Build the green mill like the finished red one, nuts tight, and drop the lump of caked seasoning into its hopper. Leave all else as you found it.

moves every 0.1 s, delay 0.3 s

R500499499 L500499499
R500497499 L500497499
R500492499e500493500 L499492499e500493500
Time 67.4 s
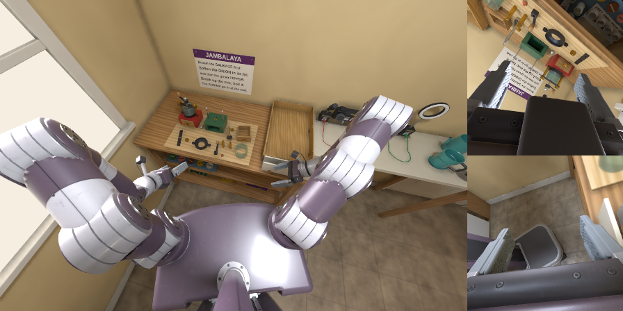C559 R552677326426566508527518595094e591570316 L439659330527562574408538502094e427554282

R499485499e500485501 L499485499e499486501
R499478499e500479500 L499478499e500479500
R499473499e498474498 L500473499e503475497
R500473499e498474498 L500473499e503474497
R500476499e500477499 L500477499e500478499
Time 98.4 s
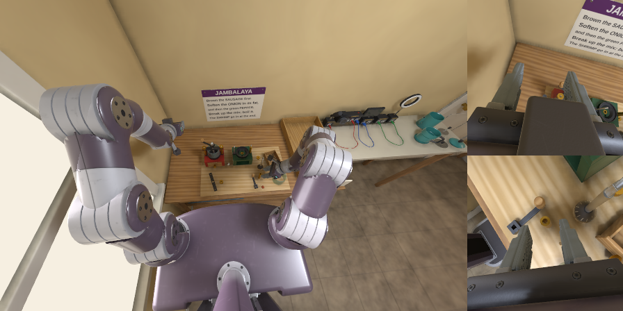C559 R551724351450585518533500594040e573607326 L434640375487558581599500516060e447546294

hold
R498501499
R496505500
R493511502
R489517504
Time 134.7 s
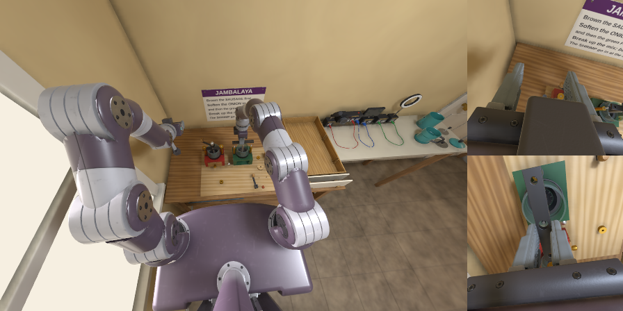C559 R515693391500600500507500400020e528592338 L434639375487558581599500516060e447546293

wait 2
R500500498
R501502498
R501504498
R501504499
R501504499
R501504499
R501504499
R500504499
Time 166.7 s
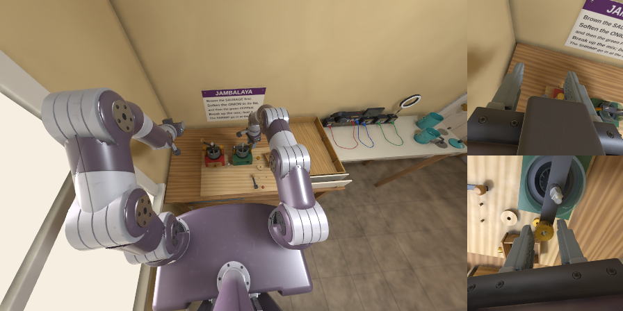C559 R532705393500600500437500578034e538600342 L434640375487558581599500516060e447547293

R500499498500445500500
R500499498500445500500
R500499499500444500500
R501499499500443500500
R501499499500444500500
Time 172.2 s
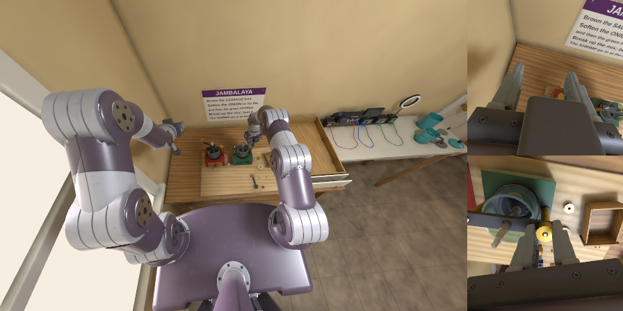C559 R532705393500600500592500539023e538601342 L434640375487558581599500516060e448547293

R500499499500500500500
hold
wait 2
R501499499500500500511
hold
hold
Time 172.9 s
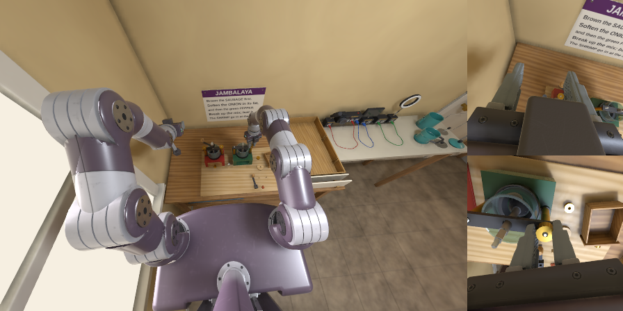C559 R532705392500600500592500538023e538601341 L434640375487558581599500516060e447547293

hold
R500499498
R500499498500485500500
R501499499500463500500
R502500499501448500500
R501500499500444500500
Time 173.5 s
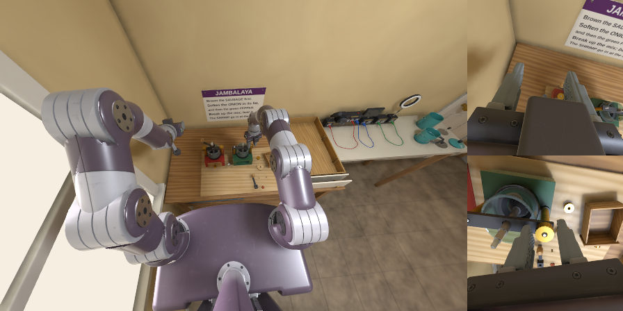C559 R532705392500600500592500540034e538601341 L434640375487558581599500516060e447547292

R501499499500444500500
R500498499500444501500
R500499498500444501500
R500499498500444500500
R500499499500445500500
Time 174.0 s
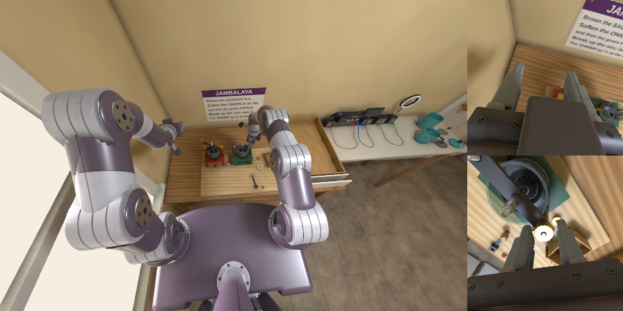C559 R533705392500600500522500598034e538601341 L434640375487558581599500516060e447547292

R500499499500445500500
R501499499500444501500
R501499499500443501500
R500499499500445500500
R500499499500444500500
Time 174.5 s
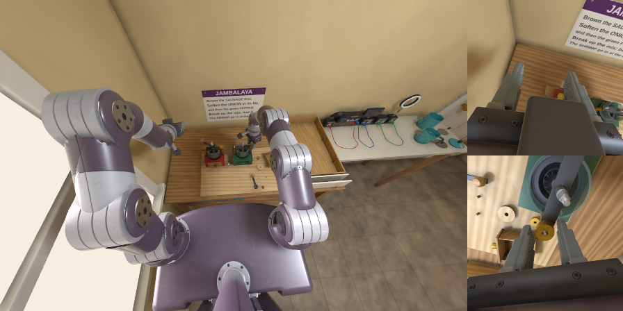C559 R533705392500600500428500570034e538601341 L434640375487558581599500516060e447547293

R500499499500444500500
R500499498500445500500
R500499498500444500500
R500499499500444500500
R501499499500444500500
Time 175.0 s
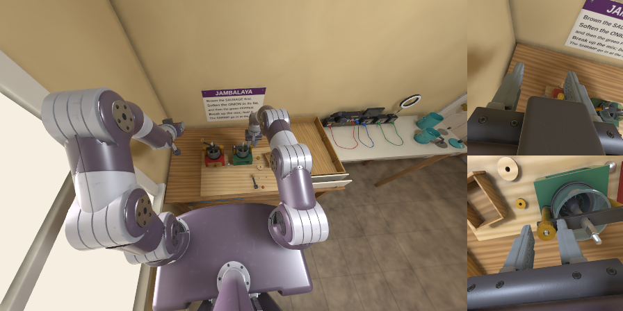C559 R533705392500600500403500475034e538601341 L434640375487558581599500516060e447547293

R500499499500444500500
R500499499500445500500
R500499499500444500500
R500499498500445500500
R500499498500444500500
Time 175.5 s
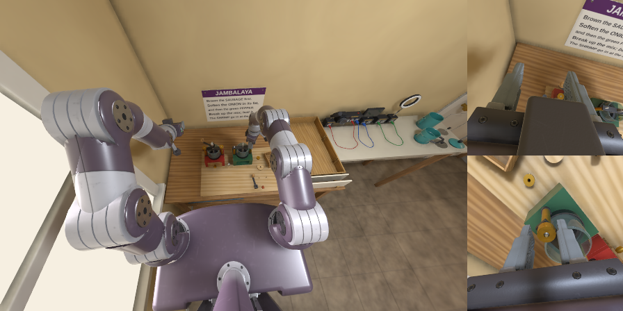C559 R533705392500600500471500404034e538601341 L434640375487558581599500516060e447547293

R501499499500444501500
R501499499500444501500
R500499499500444500500
R500499499500445500475
R500499499500459500500
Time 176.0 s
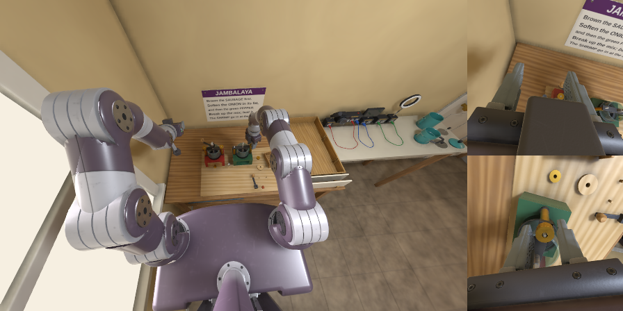C559 R533706392500600500566500425034e538601341 L434640375487558581599500516060e447547293

R500499499500481500500
R501499498500495500500
hold
R501499498500515500500
R501499498500537500500
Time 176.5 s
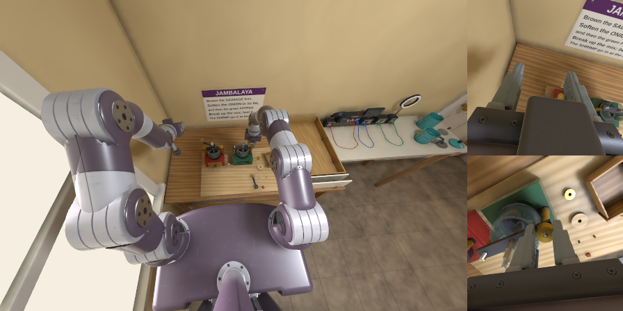C559 R533706392500600500599500484024e538601341 L434640375487558581599500516060e448547292

R501499498500551500500
R501499498500555500500
R501499498500555499500
R501499498500556499500
R500499499500556499500
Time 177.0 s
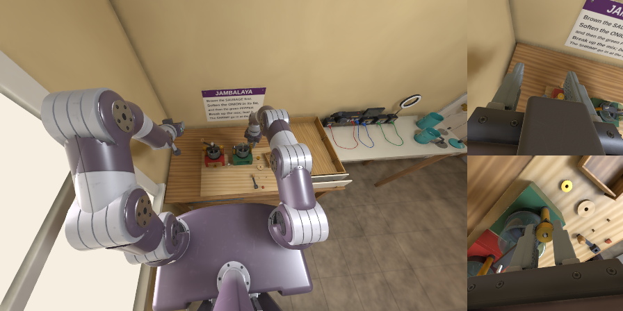C559 R533706392500600500576500435024e538601341 L434640375487558581599500516060e447547292

R500499499500556500500
R500499499500555500500
R500499499500555500500
R500499500500556500500
R500499500500556499500
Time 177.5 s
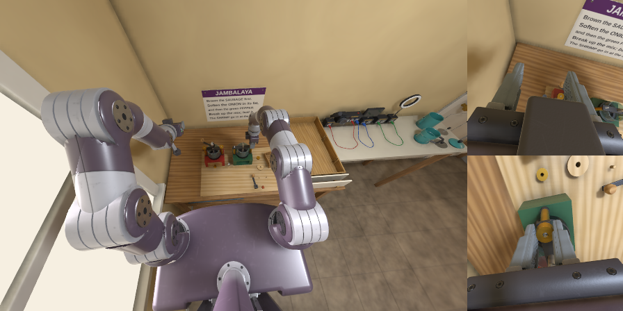C559 R533706392500600500484500401024e538601341 L434640375487558581599500516060e447547293

R501499500500556499500
R501499500501555500500
R501499501501555500500
R501499499500495500500
hold
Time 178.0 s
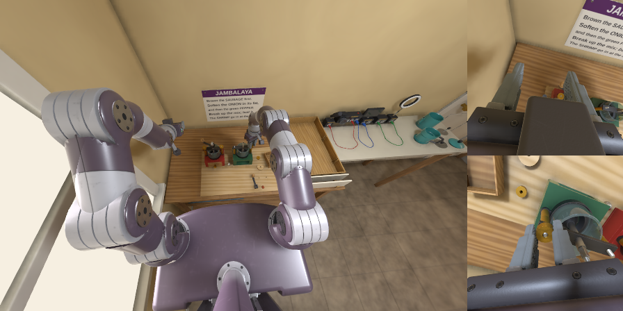C559 R533706392500600499408500462024e538601341 L434640375487558581599500516060e448547293

R501499498500484500500
hold
hold
R501499498500508500500
R501499498500516500500
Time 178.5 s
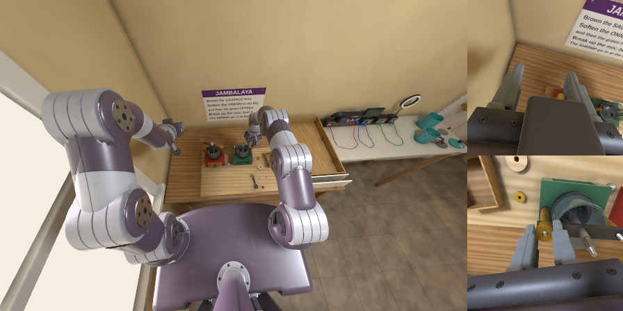C559 R532706392500600500405500467023e538601341 L434640375487558581599500516060e448547292

R501499498500520500500
R501499498500520500500
R501499498500520500500
R501499498500520500500
R501499498500520500500
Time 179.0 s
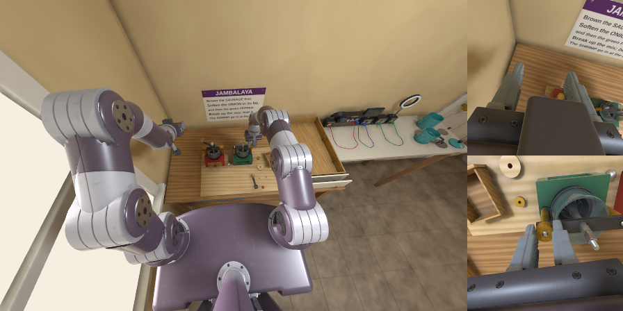C559 R532706392500600500400500492023e538601341 L434640375487558581599500516060e448547292

R501499498500520500500
R501499499500520500500
R502499499500519500500
R502499499500513500500
hold
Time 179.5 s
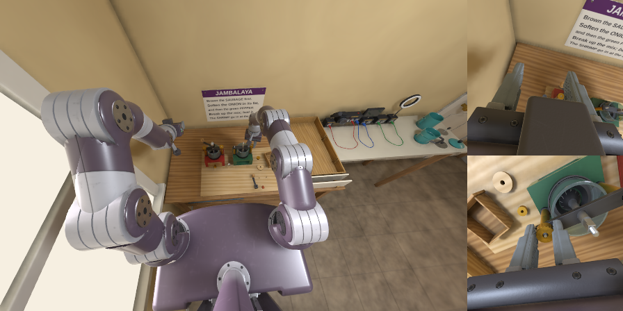C559 R532706392499600500404499527024e538601341 L434640375487558581599500516060e448547293

hold
R502499499500500499516
hold
hold
hold
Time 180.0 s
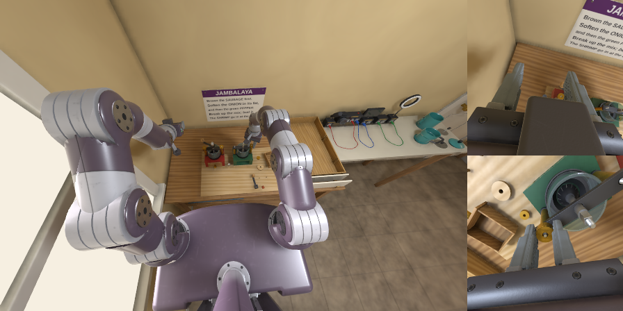C559 R533706392499600500408499538025e538601341 L434640375487558581599500516060e448547292

hold
R500494499500499500500
R501488498500498500500
R504484498500492500500
R509483498500485500503
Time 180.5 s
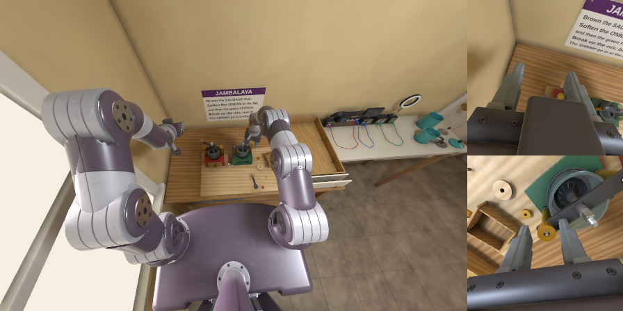C559 R533705392500600500407500538040e538600341 L434640375487558581599500516060e447547292

R516487498500475500500
R522492498500467500503
R524497499500461500500
R524501499500458500500
R519506498500458500500
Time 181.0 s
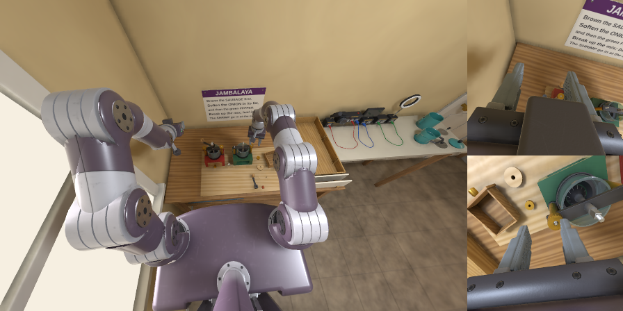C559 R539698392500600500400500504044e542594340 L434640375487558581599500516060e447547293

R514511498500457500503
R508518498500457500500
R504522499500457500500
R501525499500457500500
R500525499501458500500
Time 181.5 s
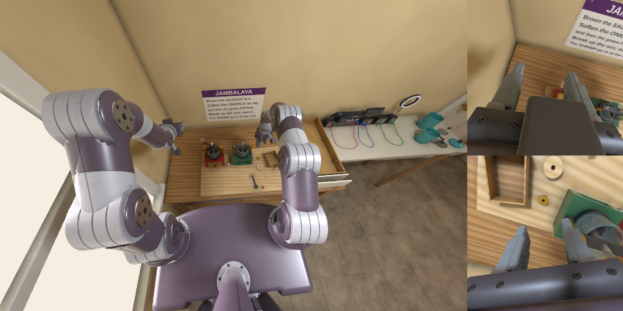C559 R548703391500600500426500433047e547598341 L434640375487558581599500516060e447547293

R499525499501457500500
R500525498500457500500
R500525499500457500500
R500526499501457500500
R500523499501461501500
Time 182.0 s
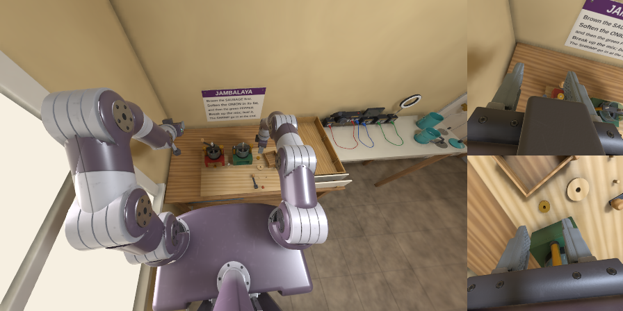C559 R548717391500600500495500400047e547610342 L434640375487558581599500516060e447547292

R500520499501466500500
R500515499501474500500
R500509499500483500500
R500503499500492500500
hold
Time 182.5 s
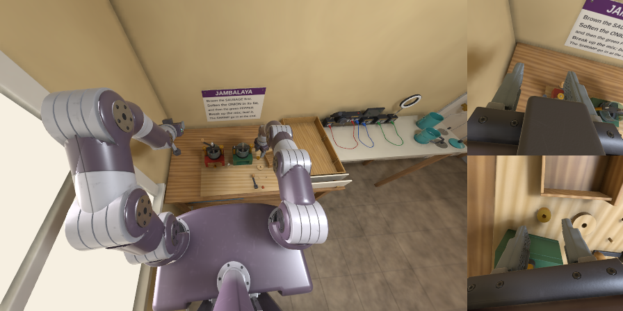C559 R548729391500600500558500419047e547623342 L434640375487558581599500516060e447547292

hold
hold
R500503499
R500508499
R500516499
R501520500501501501500
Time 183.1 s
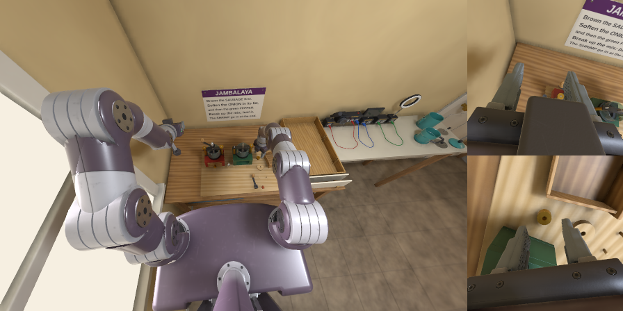C559 R548730391500600500564500423047e547625342 L434640375487558581599500516060e447547293

R501520500
R500517500
R500511499
R500506499
hold
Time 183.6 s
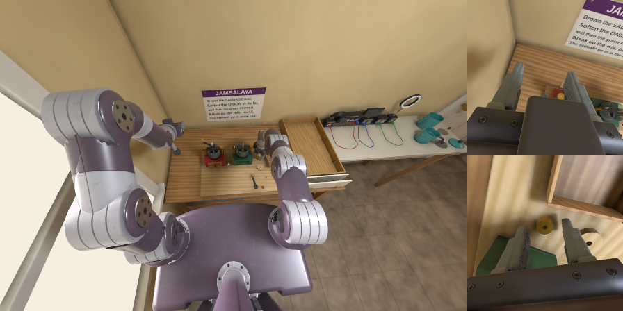C559 R548740392499600500563500422047e548637339 L434640375487558581599500516060e447547292

hold
hold
hold
R500499498500500500463
hold
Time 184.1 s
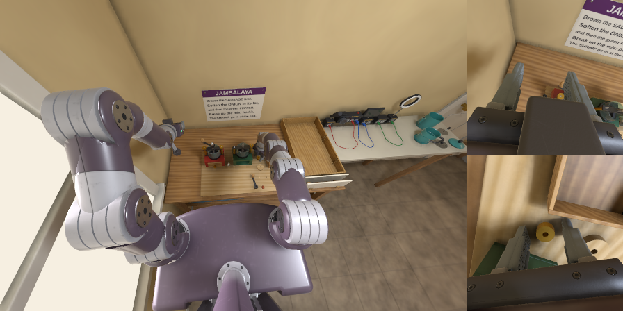C559 R548742392499600500563501422047e548640338 L434640375487558581599500516060e447547293

hold
hold
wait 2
R500492499
R500484499500499500500
R500471499500497500500
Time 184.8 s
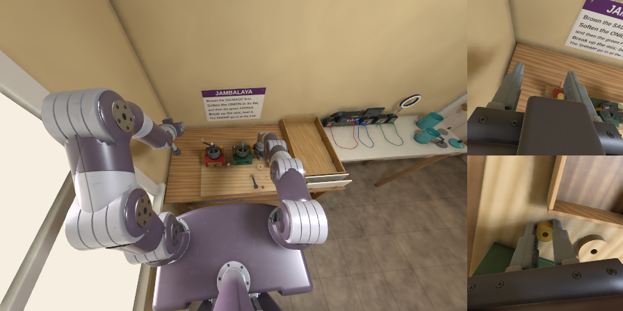C559 R548742392499600500563501422023e548640338 L434640375487558581599500516060e447547293

R500461498500495500500
R500451499500491500500
R500447498499488500500
R500446498499486500500
R500446499499485500500
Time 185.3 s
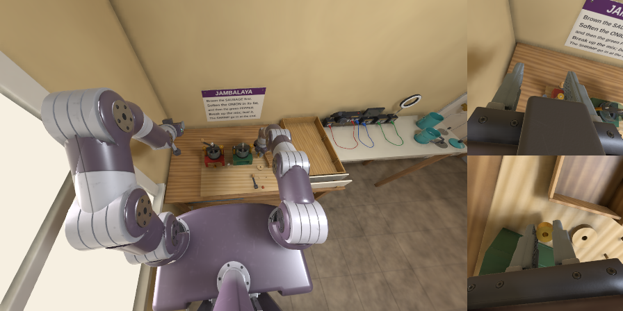C559 R548727392500600502569501427023e548620342 L434640375487558581599500516060e447547292

R499445499499485500500
R498447499499485500500
R493453499499485500500
R485461499500484500500
R472473498500484500500
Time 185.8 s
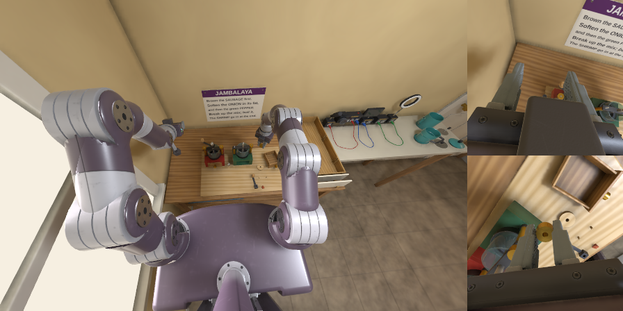C559 R548699392500600501585501448023e547594340 L434640375487558581599500516060e447547293

R461485498500485500500
R453493498499485500500
R449497498500485500500
R449501497500485501500
R451505497500486501500
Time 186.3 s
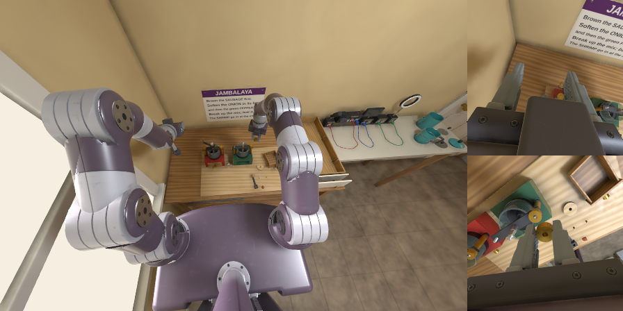C559 R532687391500600500597500474023e538586337 L434640375487558581599500516060e447547293

R459512497500487501500
R467518498500488501500
R479520499501492501500
R488520499501495501500
R496514499
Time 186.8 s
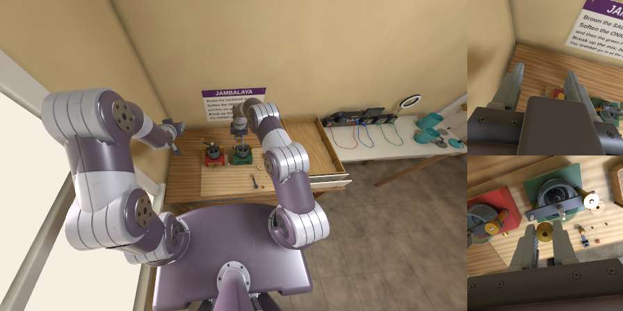C559 R508692391500600500600500499023e525593337 L434640375487558581599500516060e448547293

R500507498500499500500
R501502499
hold
hold
hold
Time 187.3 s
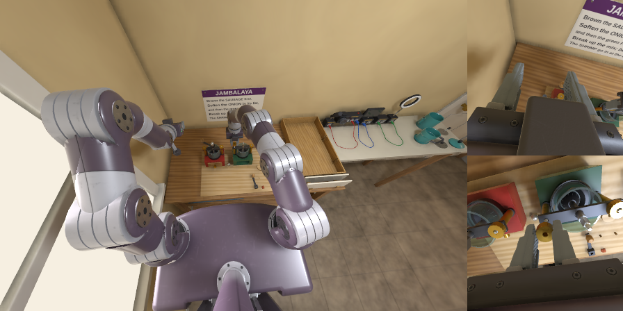C559 R505698391500600500600500504023e522599337 L434640375487558581599500516060e448547292

R501500499
R502501499
R502503499
R501504499
R501504499
R501503499
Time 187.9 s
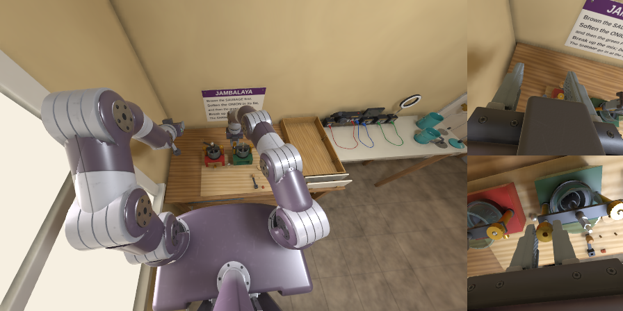C559 R505700391500600500600500504023e523600338 L434640375487558581599500516060e448547293

R501504499
R500504498
R500504498
R501504499
R501504499
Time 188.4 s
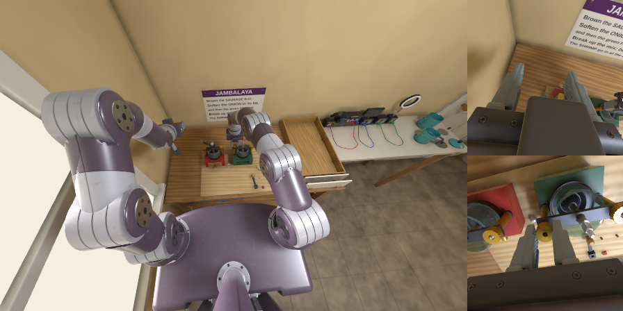C559 R505702391500600500600500504023e523603338 L434640375487558581599500516060e448547292

R501503499
R500502499
hold
R501501498
hold
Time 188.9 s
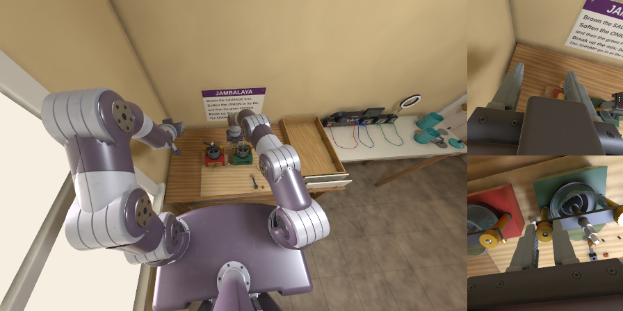C559 R505704391500600500600500504023e523604338 L434640375487558581599500516060e448547293

hold
R501501499500523500500
R501501499500546500500
R501501499500555500500
R501501499500556500500
R500501499500557500500
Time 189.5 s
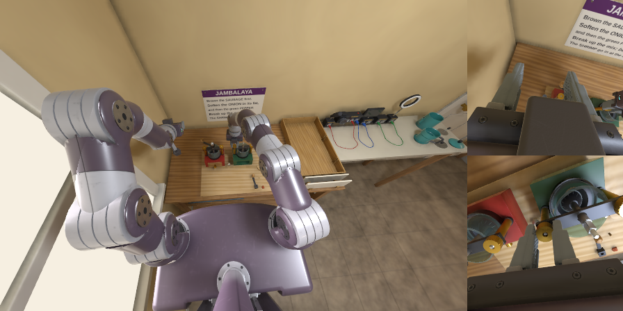C559 R505704391499600500596501472023e523605339 L434640375487558581599500516060e448547293

R500501499500556499500
R500501499501557499500
R500500499501556500500
R500500500500556500500
R500500500500554500500
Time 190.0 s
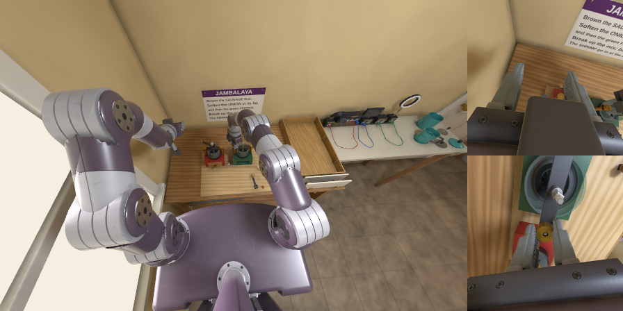C559 R505704391500600501526501404023e522604339 L434640375487558581599500516060e447547293

R500500500501541500500
R500500500501528500500
R500500500501521500500
R500500500501519500500
R500500501501518500500
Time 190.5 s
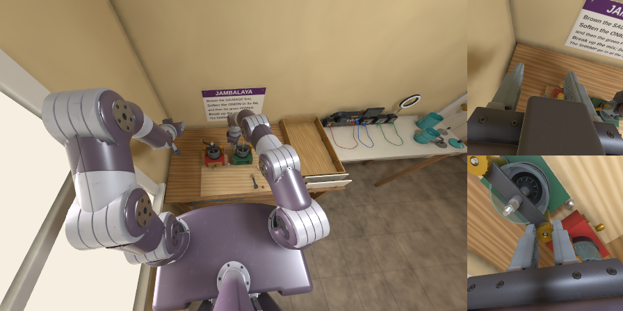C559 R506704391501600500449501414023e522605339 L434640375487558581599500516060e447547293

R500500501500521500500
R501500501501534500500
R501500501501548500500
R501500501501555500500
R501500501501556500500
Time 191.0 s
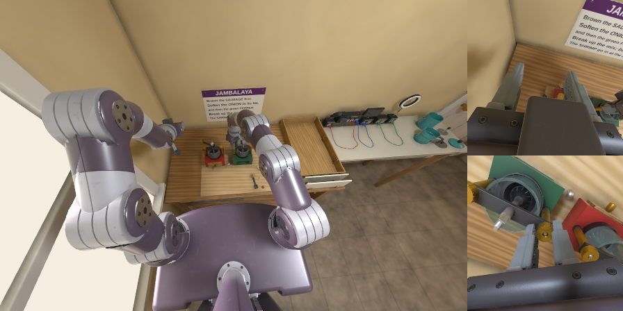C559 R505704391501600500418501443023e522605339 L434640375487558581599500516060e447547293

R501500501501557500500
R501500501501556500500
R501500500501556499500
R502500500501556499500
R502500500501556500500
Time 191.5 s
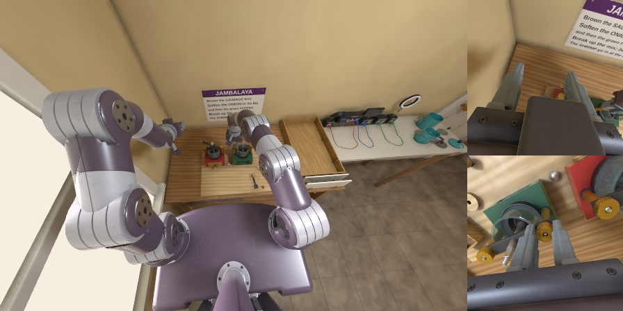C559 R505705391500600500408500540023e523605339 L434640375487558581599500516060e448547293

R502500500500556500500
R502500500500556500500
R502500500501556499500
R502500500501556499500
R502500499500556500500
